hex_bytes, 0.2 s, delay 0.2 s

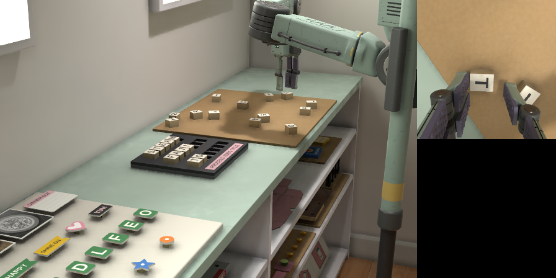R 241 489 2124, 0 100 -1, -77 0 -64, 39. Base. Camera 547, 0 30 95, 100 0 0

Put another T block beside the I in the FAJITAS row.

800800800800800800AC7800800800
